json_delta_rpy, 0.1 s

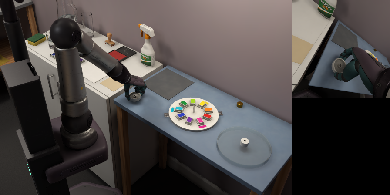R 392 156 23, 0 0 -100, 99 13 0, 51, tips 15 13 124, 24 79 125, 6 79 125, -10 41 61, -21 40 55. Base. Camera -180 -966 1006, 39 68 -62, 87 -50 0

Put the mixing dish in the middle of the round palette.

{"arm": {"position": {"x": 1.5, "y": -2.0, "z": 17.1}, "grip": 0.38, "ring": {"ring_x": 0.2, "ring_y": 0.4, "ring_z": -1.6}, "little": {"little_x": -0.3, "little_y": 0.8, "little_z": -1.2}}}
